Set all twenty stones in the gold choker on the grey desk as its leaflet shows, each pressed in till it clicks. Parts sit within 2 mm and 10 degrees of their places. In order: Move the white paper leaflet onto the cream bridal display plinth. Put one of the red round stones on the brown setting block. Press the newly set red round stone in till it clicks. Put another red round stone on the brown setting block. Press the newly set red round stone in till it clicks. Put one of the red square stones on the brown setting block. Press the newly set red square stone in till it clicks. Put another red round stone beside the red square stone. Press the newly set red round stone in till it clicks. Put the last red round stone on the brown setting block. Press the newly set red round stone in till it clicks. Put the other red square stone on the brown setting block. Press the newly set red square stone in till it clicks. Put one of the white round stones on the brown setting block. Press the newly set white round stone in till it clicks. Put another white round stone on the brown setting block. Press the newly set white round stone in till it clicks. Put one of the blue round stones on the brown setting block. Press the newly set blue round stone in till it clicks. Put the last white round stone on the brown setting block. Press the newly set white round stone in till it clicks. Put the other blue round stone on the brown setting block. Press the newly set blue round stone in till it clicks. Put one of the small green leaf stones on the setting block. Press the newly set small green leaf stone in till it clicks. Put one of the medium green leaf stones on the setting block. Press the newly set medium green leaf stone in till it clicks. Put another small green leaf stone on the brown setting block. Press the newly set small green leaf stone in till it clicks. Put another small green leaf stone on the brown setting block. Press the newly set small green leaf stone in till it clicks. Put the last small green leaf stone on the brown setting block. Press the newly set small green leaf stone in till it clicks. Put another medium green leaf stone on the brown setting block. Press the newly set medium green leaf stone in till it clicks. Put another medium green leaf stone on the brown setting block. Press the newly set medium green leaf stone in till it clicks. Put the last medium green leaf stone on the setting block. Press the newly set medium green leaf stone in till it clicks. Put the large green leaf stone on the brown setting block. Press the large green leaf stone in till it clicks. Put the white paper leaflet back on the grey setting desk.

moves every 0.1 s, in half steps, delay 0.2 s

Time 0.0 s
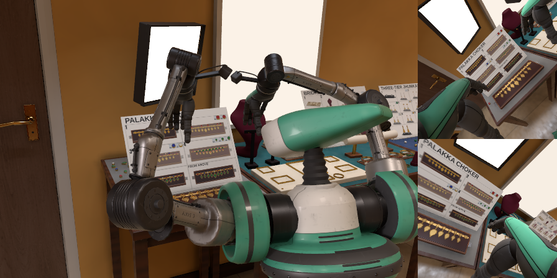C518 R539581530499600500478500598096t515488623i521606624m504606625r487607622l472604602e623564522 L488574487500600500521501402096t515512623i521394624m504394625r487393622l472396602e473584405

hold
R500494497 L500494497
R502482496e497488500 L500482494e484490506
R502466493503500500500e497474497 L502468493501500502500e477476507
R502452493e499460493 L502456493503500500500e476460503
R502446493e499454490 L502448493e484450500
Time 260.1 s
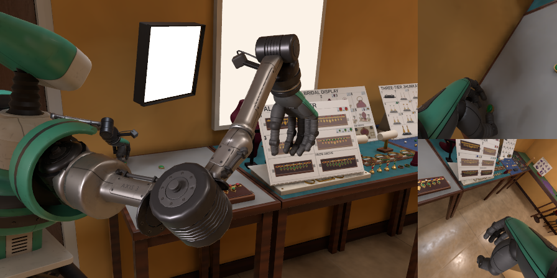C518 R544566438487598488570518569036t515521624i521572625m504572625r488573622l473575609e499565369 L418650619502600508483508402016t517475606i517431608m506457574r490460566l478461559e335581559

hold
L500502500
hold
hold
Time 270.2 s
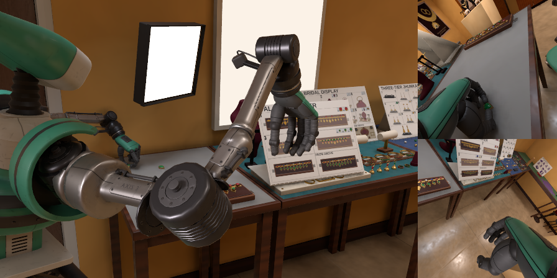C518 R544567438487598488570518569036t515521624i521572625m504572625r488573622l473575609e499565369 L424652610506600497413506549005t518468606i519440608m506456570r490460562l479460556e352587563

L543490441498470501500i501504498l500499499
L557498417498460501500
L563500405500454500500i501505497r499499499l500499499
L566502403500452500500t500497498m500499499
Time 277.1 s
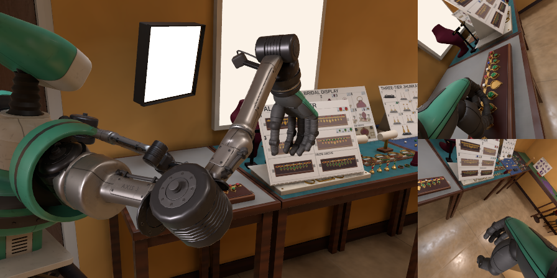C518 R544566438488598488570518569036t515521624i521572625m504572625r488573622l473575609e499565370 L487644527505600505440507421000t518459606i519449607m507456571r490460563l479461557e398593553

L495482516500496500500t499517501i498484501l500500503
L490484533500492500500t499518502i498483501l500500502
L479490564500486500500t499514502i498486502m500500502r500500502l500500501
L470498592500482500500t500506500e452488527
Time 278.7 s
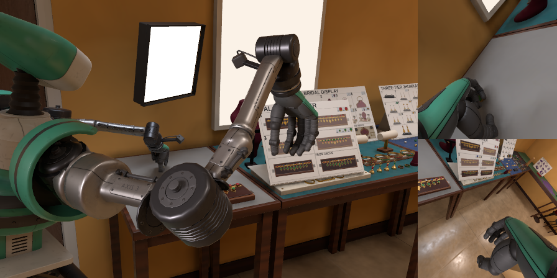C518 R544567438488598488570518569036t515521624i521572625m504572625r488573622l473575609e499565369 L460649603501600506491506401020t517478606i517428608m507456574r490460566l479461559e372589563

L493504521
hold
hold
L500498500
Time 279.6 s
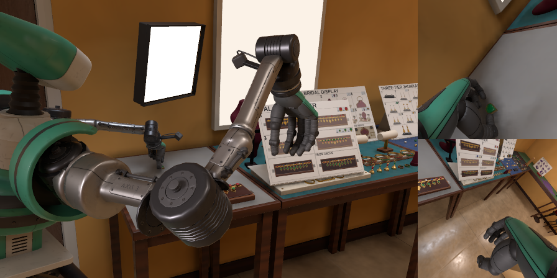C518 R544566438487598488570518569036t515521624i521572625m504572625r488573622l473575609e499565369 L457650609501600507496507400020t517478606i517428608m507456574r490460566l479461559e372590562

hold
hold
L500500500
hold
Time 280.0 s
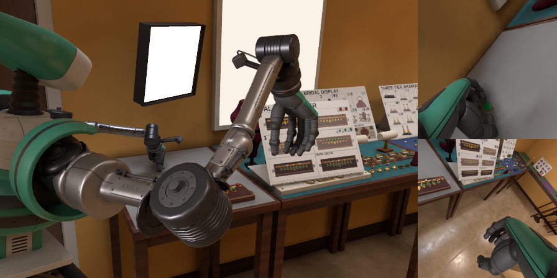C518 R544567438487598488570518569036t515521624i521572625m504572625r488573622l473575609e499565369 L457653609500600507496507400020t517477606i517428608m507456574r490460566l479461559e373591562

Lt500497500i500503500
Lt501495500i501505500
Li501505500
Li501505500
Li500505500
Lt500499500i500505500
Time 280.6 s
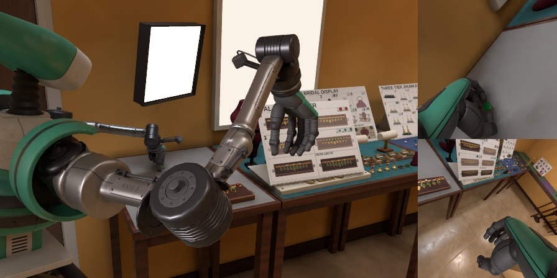C518 R544567438487598488570518569036t515521624i521572625m504572625r488573622l473575609e499565369 L457653609500600507496507400014t517473606i518433608m507456574r490460566l479461559e373591562

Lt500498500i501505500
Lt500496500i500501500
Lt500499499i501502498m500500499r500500499
Lt500497498i501504497m500500497r500500497l500499498
L500498500i501505497l501500497
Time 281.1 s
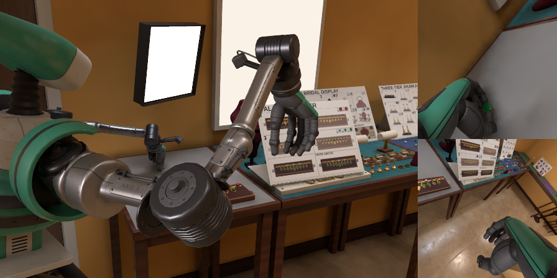C518 R544567438487598488570518569036t515521624i521572625m504572625r488573622l473575609e499565369 L457653609500600507496507400010t518471607i518437609m507456574r490460566l479461559e373591562

L500488500t500496498i500505498m500500497r500500497l501500497
L500476497i500506498m500500497r500500497l501499498
L506470488502502499500t500498499i501505499m500500497l500500498
L515474473500506500500t500500499i501504499m500500497r500500497l500500498
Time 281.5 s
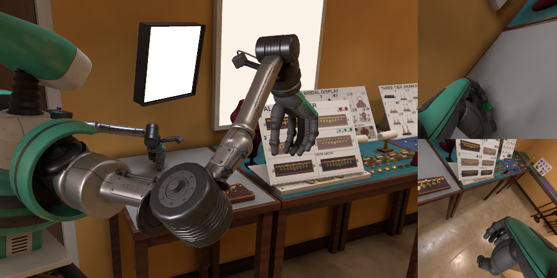C518 R544567438487598488570518569036t515521624i521572625m504572625r488573622l473575609e499565369 L457651609500600507496507400009t518471606i518437608m507456571r491460563l479461556e373590562

L528486448500510500500m500500497r499499498l500499498e510494500
L539496424500514500500m500500499l500499499e519498498
L549500406500518500500e528504493
L554498400500518500500e535506490
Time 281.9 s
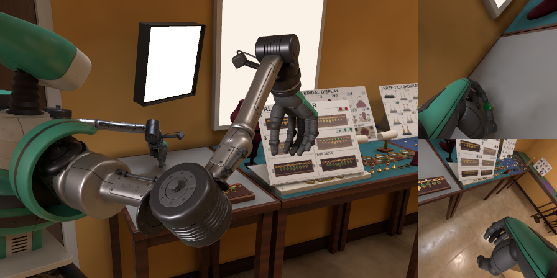C518 R544566438487598488570518569036t515521624i521572625m504572625r488573622l473575609e499565369 L461647604501600508493508401009t518471606i518438608m507456567r490460560l479460554e373589562

L554492394500520500500e541504488
L554488394498520501500e545502486
L556478396498520501500e548500483
L556474396500518500500e552498479
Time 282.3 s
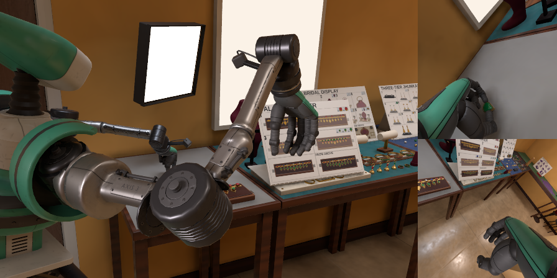C518 R544567438487598488570518569036t515521624i521572625m504572625r488573622l473575609e499565369 L472647584502600508480508402010t518472606i518438608m507456567r490459560l479459554e380590561

L554476394500518500500e556498477
L554482394500520500500e557500473
L556494396498520501500t499498499i500504498r500499500e558504467
L554500397499520498500e559504462
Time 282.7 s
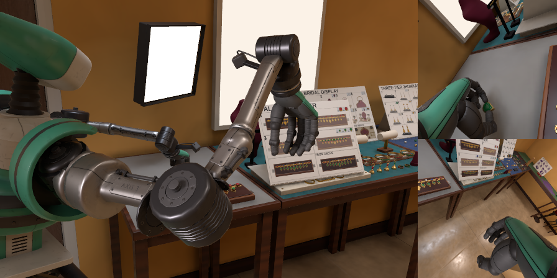C518 R544567438487598488570518569036t515521624i521572625m504572625r488573622l473575609e499565369 L486642560503600507465508407010t518472606i518438608m507456567r490459560l479459554e394590556

L551504402499518498500t500498499m500500499e555504460
L545504412500516500500e550504461
L535504435500512500500
L522502460500508500500
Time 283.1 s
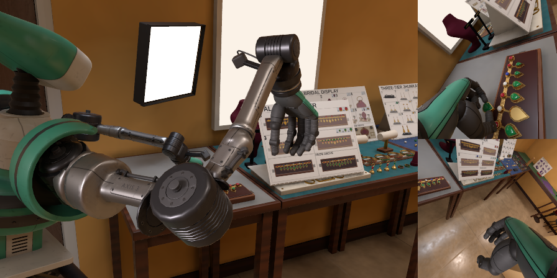C518 R544566438488598488570518569036t515521624i521572625m504572625r488573622l473575609e499565369 L496642542504600507454508411009t518471607i518438608m507456567r490459560l479459554e403590550

L509502483
hold
L499500498499500498500
hold
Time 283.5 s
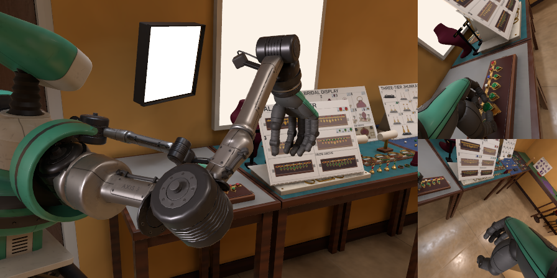C518 R544567438487598488570518569036t515521624i521572625m504572625r488573622l473575609e499565370 L502642532504600507449507414009t518471607i518438608m507456566r490459560l479459554e409591545

L500500500
L500506500500504500500
L500512500500510500500
L498514501
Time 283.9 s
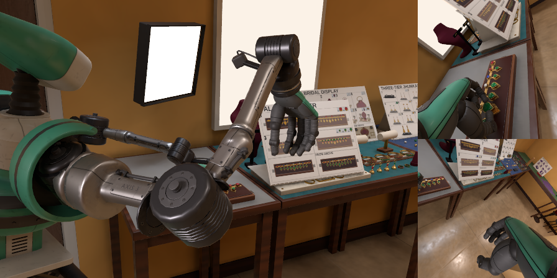C518 R544567438487598488570518569036t515521624i521572625m504572625r488573622l473575609e499565369 L502642532504600506449507414009t518471607i518438608m507456566r490459560l479459554e409591546

L498512501
hold
L500502500
hold
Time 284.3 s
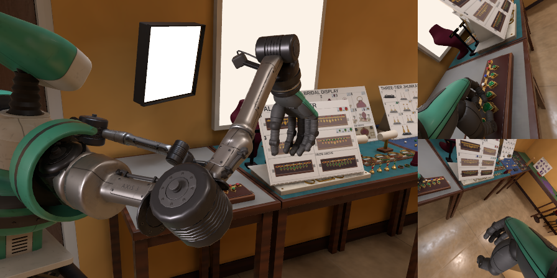C518 R544567438487598488570518569036t515521624i521572625m504572625r488573622l473575609e499565369 L502645532504600506445507417009t518471607i518438608m507456566r490459560l479459554e408592546

hold
L500500500500498500500t499499499i500502499
Lt500500499i500501500
L500498500t500501500i500499500
L500496500t500502500i500498500
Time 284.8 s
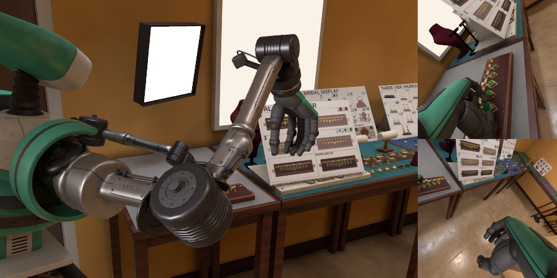C518 R544567438487598488570518569036t515521624i521572625m504572625r488573622l473575609e499565369 L502645532504600506446507416009t518471607i518438608m507456566r490459560l479459554e408592546

L500492500t500503501i500497500
L500486500t500503500i500497500
L499486498500498500500t499502500i499496500m500500504r500500502l500500502
L499488498i499497499m500500505r500501504l500500503
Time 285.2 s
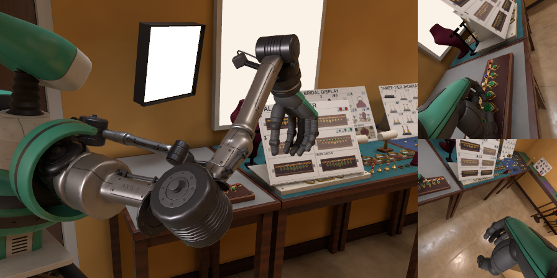C518 R544567438487598488570518569036t515521624i521572625m504572625r488573622l473575609e499565369 L502644532505600506446507416014t518474607i518435609m507456566r490459560l479459554e408592546

Lt499500500m500500506r500501505
Lr500501503
Lm500500503r500500502l500500502
Lr500500502
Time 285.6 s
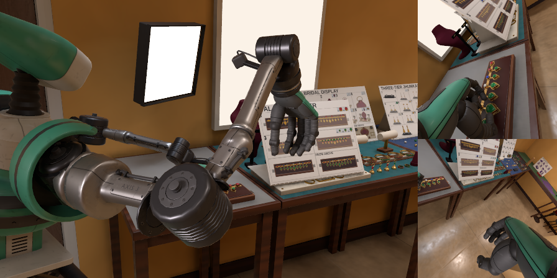C518 R544567438487598488570518569036t515521624i521572625m504572625r488573622l473575609e499565369 L502642532504600506447507416016t517475607i517432608m507457572r490460564l478459557e408592546

Lt500497500i500503500l501502503
L500500500500502500500t501495500i501505500
L500500500500504500500
Lt500497500i500505500
Lt500498500i501505500
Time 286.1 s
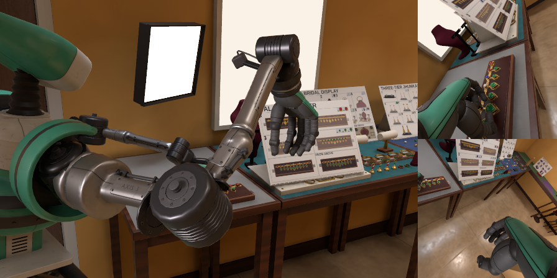C518 R544567438487598488570518569036t515521624i521572625m504572625r488573622l473575609e499565369 L502643532504600506446507416011t518472607i518435608m507457574r490460566l479461560e408592546

L498500501i501505500
Lt500498500i501505500
Lt500497500i500505500
L499500498t500496499i500505500
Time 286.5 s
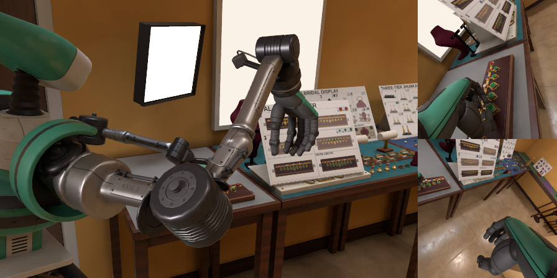C518 R544567438487598488570518569036t515521624i521572625m504572625r488573622l473575609e499565369 L502643532504600506445507417005t518469607i519441608m507457574r490460566l479461560e408592546

Lt500496500i500505500
L499502498t500496500i501505500
L500508500t500497500
L498516501t500497500
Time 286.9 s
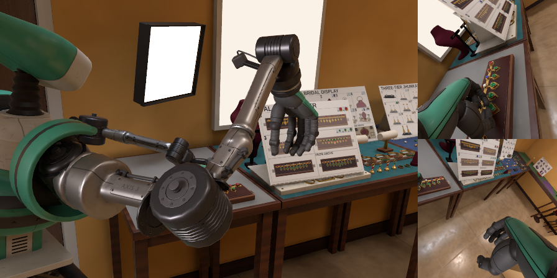C518 R544567438487598488570518569036t515521624i521572625m504572625r488573622l473575609e499565369 L501643532504600506445507417000t518465607i519447608m507457574r490460566l479461560e408592546

L498518501t500497500
L497524500t500497500
L498526501t500497501
L498528501
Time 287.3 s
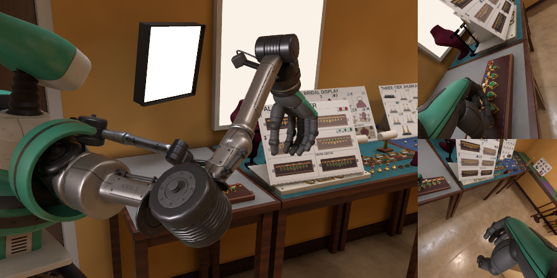C518 R544566438488598488570517569036t515521624i521572625m504572625r488573622l473575609e499565369 L502644532505600506445508417000t517461605i520449607m507457574r490460566l479461560e408593546

L498528501
hold
L500514503e502496499
L500504503e501492502
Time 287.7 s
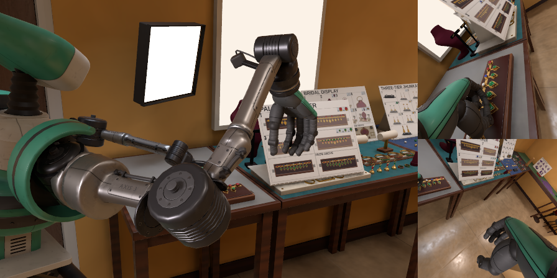C518 R544566437488598488570517569036t515521624i521572625m504572625r488573622l473575609e499565369 L502644531506600506445509417000t517460605i520449606m507456574r490460566l479461560e408593546

L500502503t500497501
Lt501498499i500503499r500500499l500500499
Lt502490494i502509494m500500497r500500497l500500498
Lt503484489i503515489l501500497
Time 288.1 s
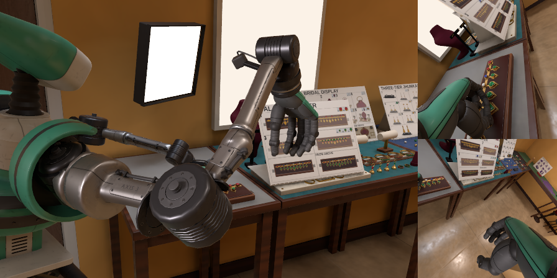C518 R544567438487598488570518569036t515521624i521572625m504572625r488573622l473575609e499565369 L502644531505600506445508417000t517460606i519449608m507456574r490460566l479461560e408592546

L498500501t503482488i504516488
L500488503t502489493i502509493l501500499
L500476503t501503498i500495498m499500502r500500501l500500501
L500468500t500512501i498485501r500500502
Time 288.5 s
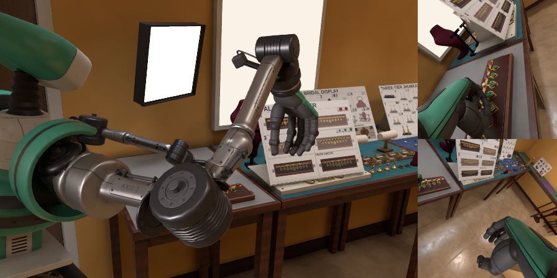C518 R544566438488598488570518569036t515521624i521572625m504572625r488573622l473575609e499565369 L501644532505600506445507417000t517459606i519450607m507456571r490460564l479461557e408592546

L499470498t500512501i498485501l500500502
L500482500t499511503i498489502m500500501r500500502
L500494500t500505500r500500501
Lt500502500
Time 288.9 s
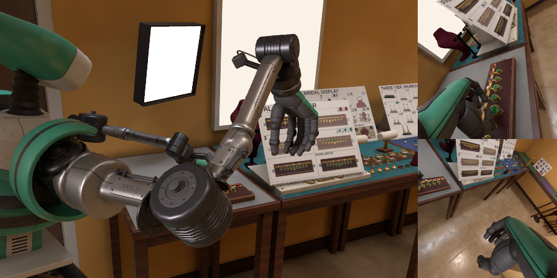C518 R544566438488598488570518569036t515521624i521572625m504572625r488573622l473575609e499565369 L501638532505600506445508417009t518470606i518436607m506456573r490460565l479461559e408590547

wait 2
B500496504
B501488512
B501479521
B502471529
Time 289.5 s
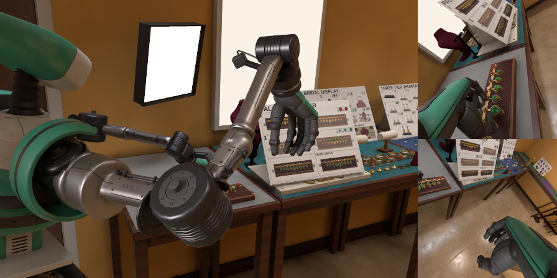C518 R544566438488598488570518569036t515521624i521572625m504572625r488573622l473575609e499565369 L501638532505600506445507417013t518473606i517434608m506457574r490460566l479461559e408589547

B502464537
B504457544
B504451550
B505446555
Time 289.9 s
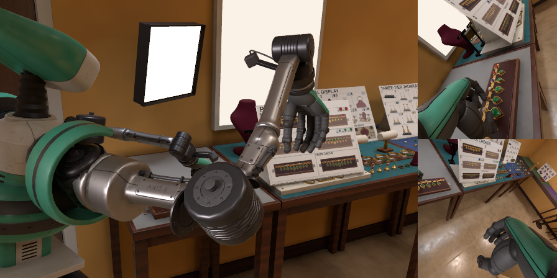C518 R554566444489598486563518576036t515521624i521572625m504572625r488573622l473575609e519565372 L503638533504600506454507412013t518473606i517434608m506457574r490460566l479461559e408589538

B505443559
B506441561
B506440562
B506440562
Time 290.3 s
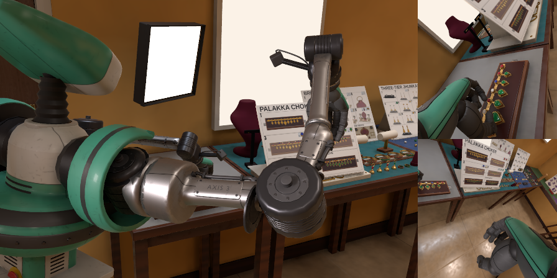C518 R568566454491598485552518584036t515521624i521572625m504572625r488573622l473575609e540565377 L504638535503600507466507406013t518473606i517434608m506457574r490460566l479461559e410589528

B505441560
B505444557
B504449552
B504455547
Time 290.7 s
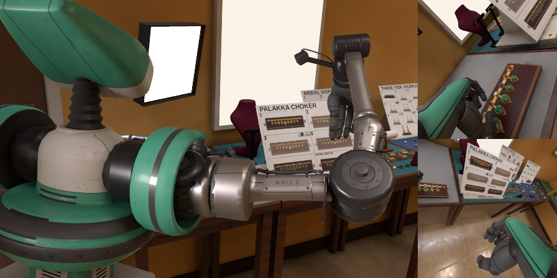C518 R584567471494598483534518592036t515521624i521572625m504572625r488573622l473575609e575565392 L506638538502600507485507401013t518473606i517434608m506457574r490460566l479461559e415589512

B503461540
B503468533
B501476524
B501485515
